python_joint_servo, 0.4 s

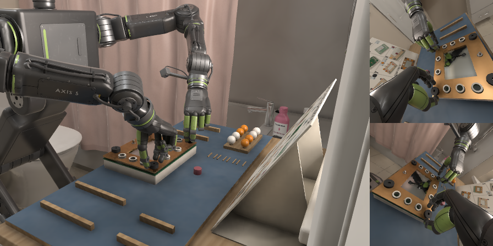R joints 90 39 -103 88 120 -51 -52, 493 -98 74, -1 0 -100, 5 100 0, 28, tips 15 25 124, 24 69 125, 6 68 126, -9 40 66, -21 39 60. L joints 105 39 -124 101 106 -27 -12, 493 94 74, 0 0 -100, -46 89 0, 28, tips 15 -26 124, 24 -68 126, 7 -68 125, -10 -40 66, -21 -39 60. Torso joints 360. Base. Camera 894 -661 423, -46 82 -34, 87 50 3
right.servo_j([1.577, 0.683, -1.799, 1.535, 2.094, -0.888, -0.903])
right.gripper.move(0.028)
right.move_thumb(0.015, 0.025, 0.124)
right.move_index(0.024, 0.069, 0.125)
right.move_middle(0.006, 0.068, 0.126)
right.move_ring(-0.009, 0.040, 0.066)
right.move_little(-0.021, 0.039, 0.060)
left.servo_j([1.835, 0.672, -2.164, 1.755, 1.845, -0.478, -0.206])
left.gripper.move(0.028)
left.move_thumb(0.015, -0.026, 0.124)
left.move_index(0.024, -0.068, 0.126)
left.move_middle(0.007, -0.068, 0.125)
left.move_ring(-0.010, -0.040, 0.066)
left.move_little(-0.021, -0.039, 0.060)
torso.move(0.360)
base.move(0.000, 0.000, 0.000)

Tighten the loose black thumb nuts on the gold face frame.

right.servo_j([1.517, 0.584, -1.707, 1.340, 2.199, -1.165, -1.301])
right.gripper.move(0.029)
right.move_thumb(0.016, 0.026, 0.124)
left.servo_j([1.922, 0.633, -2.269, 1.890, 1.205, -0.469, 0.770])
left.move_index(0.024, -0.068, 0.125)
left.move_middle(0.007, -0.069, 0.125)
